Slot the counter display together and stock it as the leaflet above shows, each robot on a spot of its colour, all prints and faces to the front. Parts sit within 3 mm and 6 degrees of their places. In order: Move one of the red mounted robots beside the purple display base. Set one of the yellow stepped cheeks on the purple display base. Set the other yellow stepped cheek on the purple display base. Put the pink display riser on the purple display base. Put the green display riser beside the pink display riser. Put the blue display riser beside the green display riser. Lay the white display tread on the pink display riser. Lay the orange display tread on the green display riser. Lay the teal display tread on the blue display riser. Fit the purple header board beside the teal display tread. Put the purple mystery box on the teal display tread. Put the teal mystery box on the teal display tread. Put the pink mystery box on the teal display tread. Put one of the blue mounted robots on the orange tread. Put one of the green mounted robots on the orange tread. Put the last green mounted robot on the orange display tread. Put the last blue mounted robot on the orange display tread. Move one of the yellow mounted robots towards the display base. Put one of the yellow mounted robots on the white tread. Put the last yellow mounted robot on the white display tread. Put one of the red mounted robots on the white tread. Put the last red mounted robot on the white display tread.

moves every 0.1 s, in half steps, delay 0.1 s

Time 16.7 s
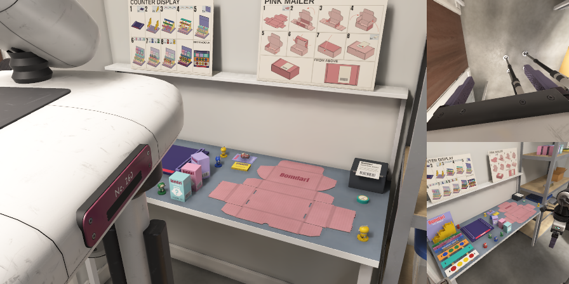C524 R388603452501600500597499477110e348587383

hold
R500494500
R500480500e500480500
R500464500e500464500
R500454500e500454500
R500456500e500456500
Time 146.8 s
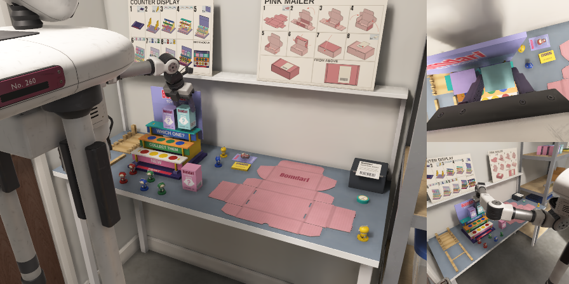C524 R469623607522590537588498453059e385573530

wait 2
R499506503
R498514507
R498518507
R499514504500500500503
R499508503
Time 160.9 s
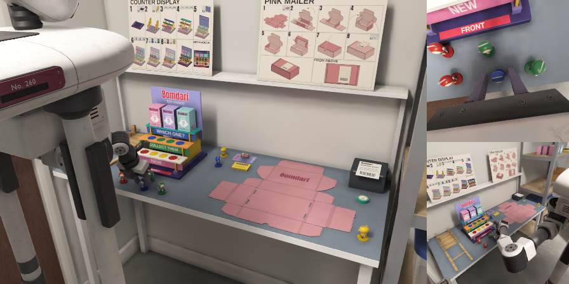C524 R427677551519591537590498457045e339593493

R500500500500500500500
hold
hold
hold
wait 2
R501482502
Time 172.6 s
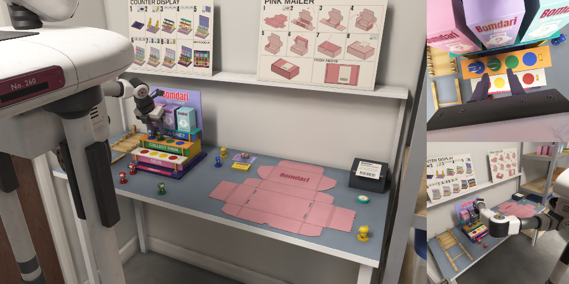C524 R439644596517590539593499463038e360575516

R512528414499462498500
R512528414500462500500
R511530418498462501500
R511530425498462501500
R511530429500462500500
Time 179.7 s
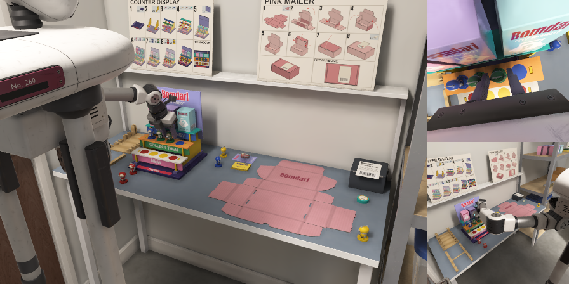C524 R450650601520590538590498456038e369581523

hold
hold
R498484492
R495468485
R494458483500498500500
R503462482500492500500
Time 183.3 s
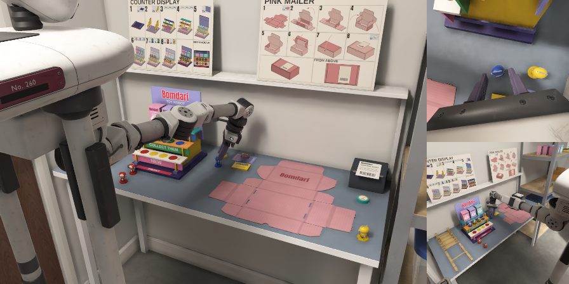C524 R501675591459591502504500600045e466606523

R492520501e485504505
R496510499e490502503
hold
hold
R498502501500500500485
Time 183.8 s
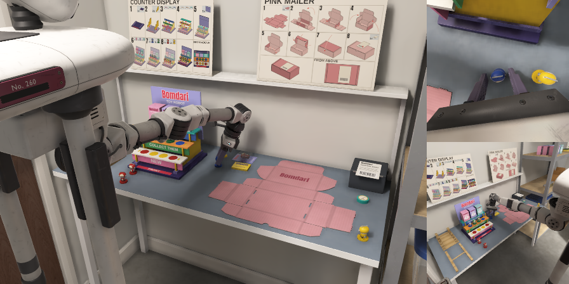C524 R499677591460591501504500600045e464606524

R501500502
hold
hold
hold
hold
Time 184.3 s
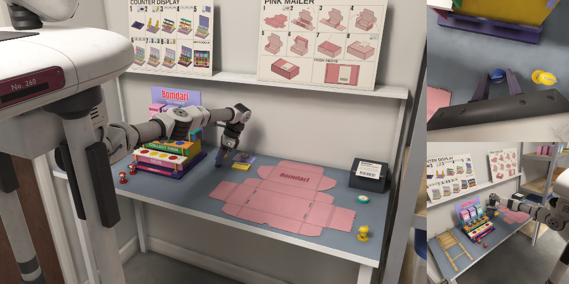C524 R499677591460591501504500600032e465607523

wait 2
R498484501500502500500
R496468499500506500500
R483460499500520500500
R473460496500532500500
R464454493500544500500
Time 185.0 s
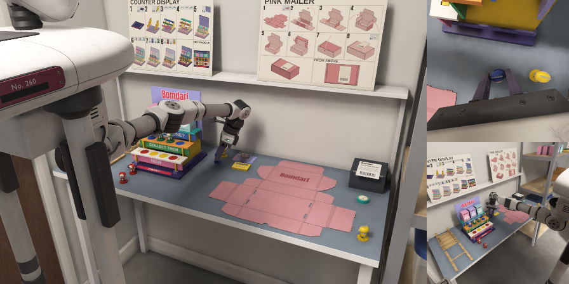C524 R496670591460591508517500598032e451597531

R458446488500556500500
R451438484500564500500
R448432481500570500500e375424511
R447432479498576501500
R448440483498578501500
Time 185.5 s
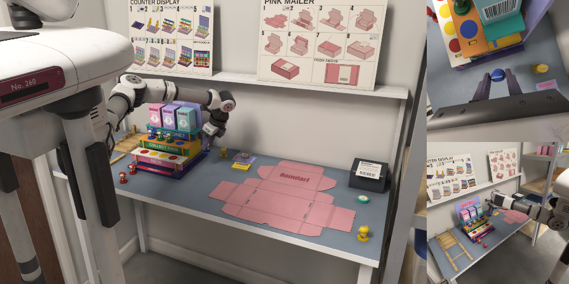C524 R484655588469591528564498577032e419576536

R451452491498578501500
R453470503498578501500
R452486515498578501500
R453496524498578501500
R452502528499578503500
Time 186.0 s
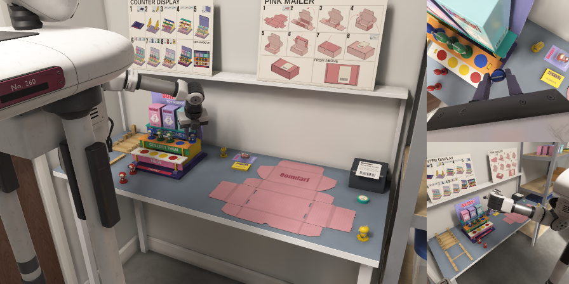C524 R471646588495591542599498515032e391568530

R456504527501572502500
R461504523500562500500
R470506518500548500500
R480506515500532500500
R492506507500516500500
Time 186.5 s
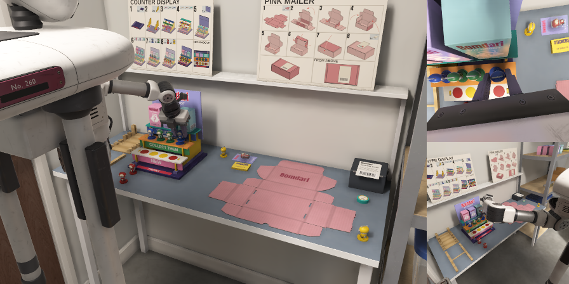C524 R461647594518590539592498460032e375572525

hold
R500500500
R500500500500500500500
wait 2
R501506502
R501514504
R501516504
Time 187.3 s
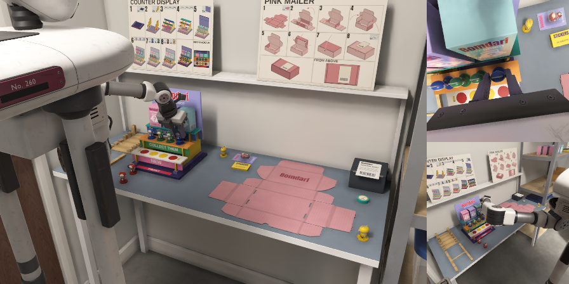C524 R461648595520590538590498456032e375574525

R501514502500500500506
hold
hold
hold
hold
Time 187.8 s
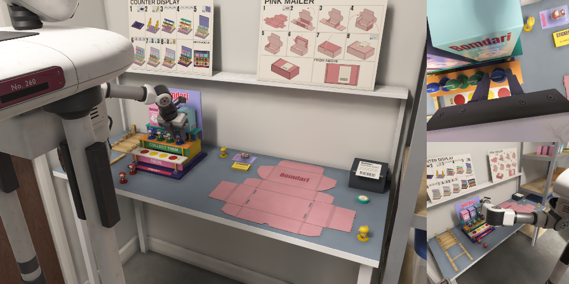C524 R461650596520590538590498456038e375575526

hold
R498484492
R493468485
R494460483500498500500e487478487
R498464482500490500507e495478491
R513474481503472501500e520472502
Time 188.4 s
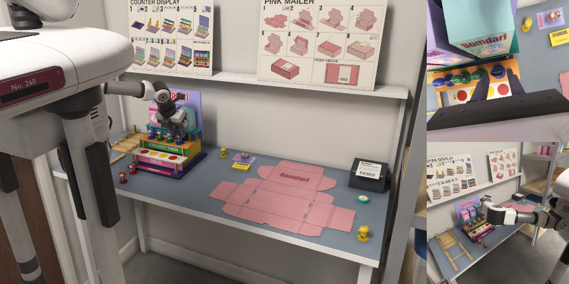C524 R460643592519590538591498459038e373570524

R529488480503454503500
R546504479505438503500
R558516479505426503500
R564528477507422502500
R568538476507420502500
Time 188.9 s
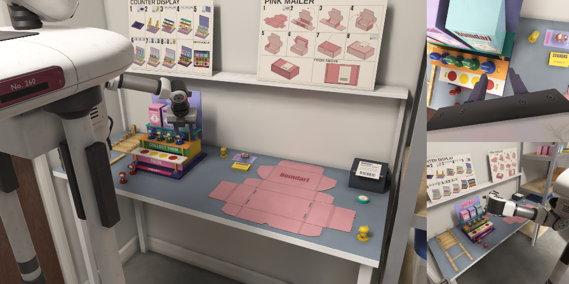C524 R472645586492589545599501515045e395566531

R568544476509420501500
R567544474509422501500
R563542473507428502500
R557538475507436502500
R544528479506452500500
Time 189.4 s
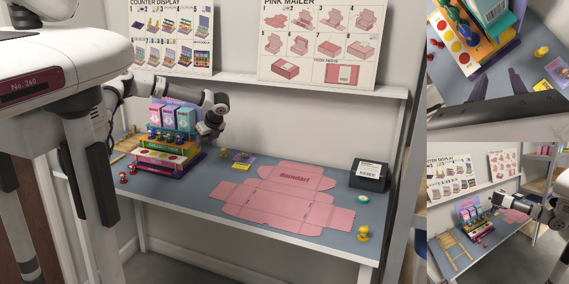C524 R489656580462586534568501574045e428578536

R529520486504466501500
R515508493502482499500
hold
hold
hold
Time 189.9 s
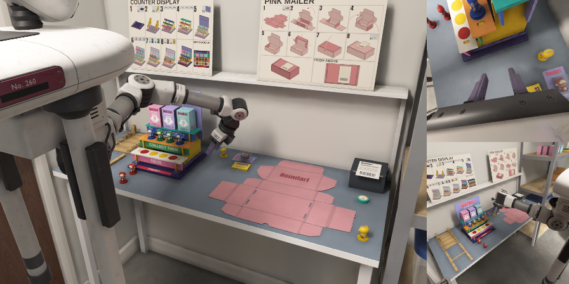C524 R493659577457585529555499584045e436582535

B505501500
B517501500
B533502500
B542503500
B541503500
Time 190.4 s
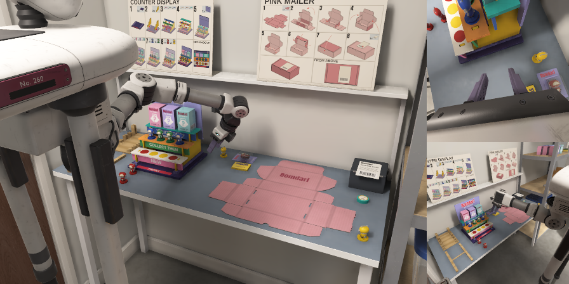C524 R497658586457585529555499583045e440581546

B529502500
hold
hold
hold
R500500500
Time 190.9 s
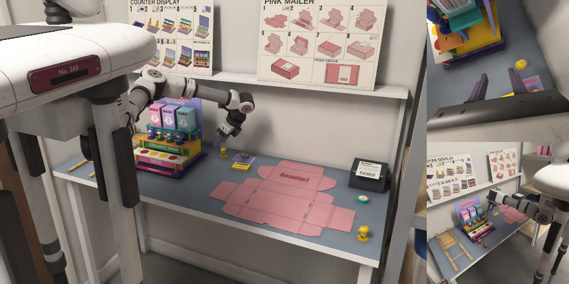C524 R500658594457586529555499583045e443581552

hold
hold
hold
R506506511
R514514525
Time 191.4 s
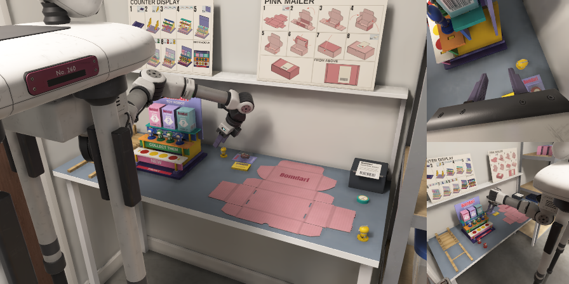C524 R501658595457586529555499583045e444582552

R524524541
R529530550
R529530551
R526528548
R520522536
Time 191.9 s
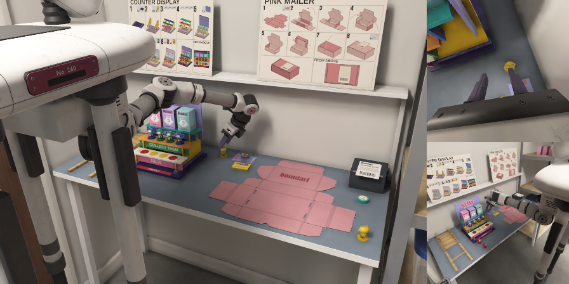C524 R508666608457586529555500583045e456591549

R512518525
R506510513
hold
R500500500
hold
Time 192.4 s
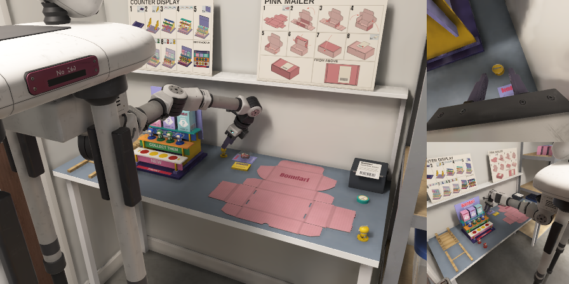C524 R510668611458586529555499583045e460595548

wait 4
R499500498
hold
hold
hold
R495510504500498500500
R487522506
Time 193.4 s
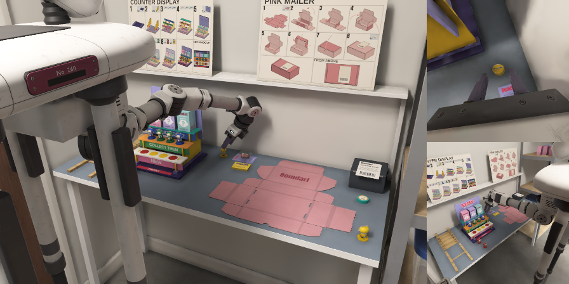C524 R509669611457586529555499584045e460595548

R484532509500498500500
R483534512
R487528511
R489520506
R495510504
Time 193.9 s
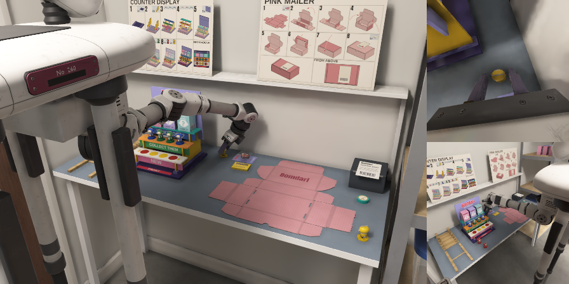C524 R505677613457586529554499584045e459599548

hold
hold
R500498500500500500485
hold
hold
hold
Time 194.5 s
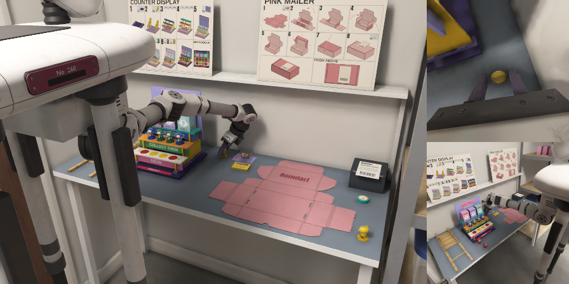C524 R505677614457586529554499584036e459599548

hold
hold
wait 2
R499486498500498500500
R496470493500494500500
R486460477500480500500
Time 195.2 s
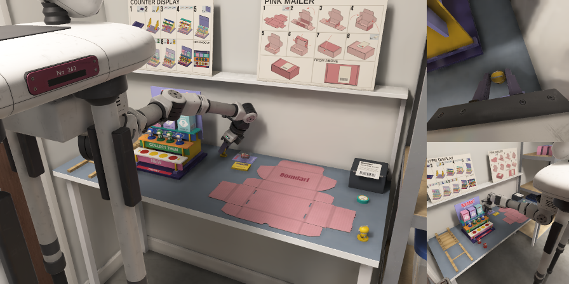C524 R504673612456586527551499586032e458597549

R475458456500464500500
R464454436500448500500
R455456420500438500500
R452462410500434500500
R453474408500432500500e439470512
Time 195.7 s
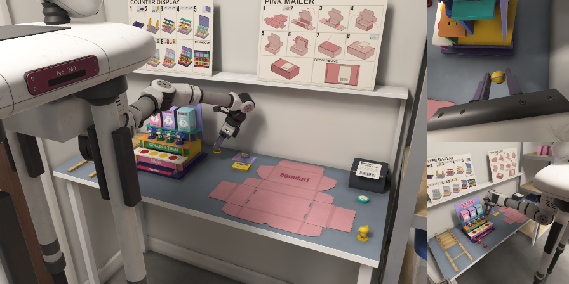C524 R495663596449586506509499600032e447590552

R455486407500432500500e442470510
R455498407498430501500e438484510
R458510411497430499500e432496510
R461520414497430499500
R463530419498432501500
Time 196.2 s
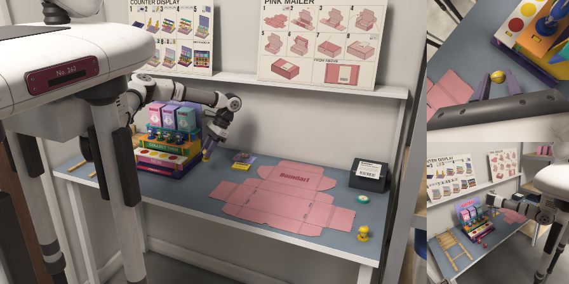C524 R484662572455586474450500586032e430585555

R466536423498434501500
R472536433497438499500
R478534446497446499500
R486530463498460501500
R493524477498474501500
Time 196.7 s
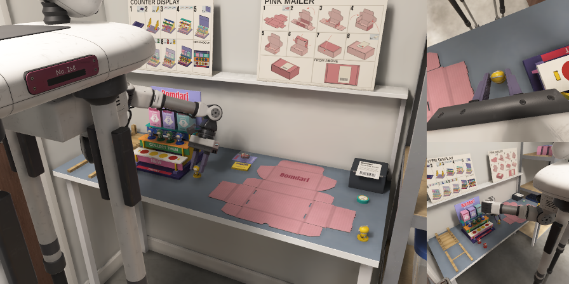C524 R477671557473585454414500551032e413590554

R497514490
R497506497500496500500
R500500500
hold
hold
hold
